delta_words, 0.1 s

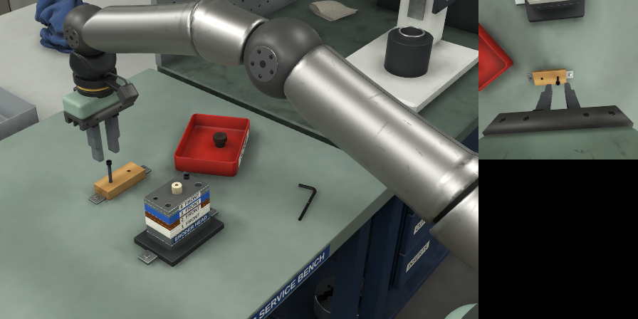R -232 649 952, 0 100 0, -64 0 -77, 25. Camera 741, 0 58 82, 100 0 0

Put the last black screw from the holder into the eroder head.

R right 2 down 6 near 1 tipaway 2 tipleft 2 close 5
